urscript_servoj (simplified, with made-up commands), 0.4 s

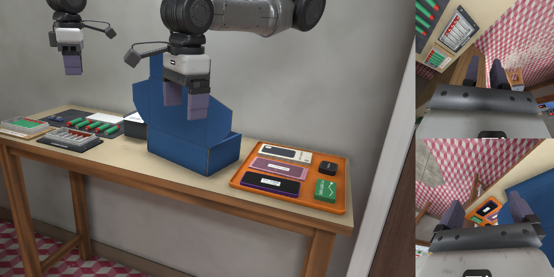R joints 17 30 -99 122 12 -90 8, 96 -70 1055, 0 0 -100, 100 0 0, 89. L joints 56 21 -98 84 59 -69 -35, 456 64 1074, 0 0 -100, -96 29 0, 26. Torso joints 726. Base. Camera -429 224 1228, 77 -52 -37, -54 -84 5
right: servoj([0.2955, 0.5191, -1.7292, 2.1302, 0.2104, -1.5773, 0.1402])
right: rq_move(14)
left: servoj([0.9775, 0.3639, -1.7047, 1.4688, 1.0258, -1.2021, -0.6162])
left: rq_move(185)
set_torso([0.726])
set_base([0.000, 0.000, 0.0000])

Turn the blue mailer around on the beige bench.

right: servoj([0.2954, 0.5203, -1.7295, 2.1309, 0.2096, -1.5772, 0.1401])
set_base([0.021, 0.014, -0.2251])
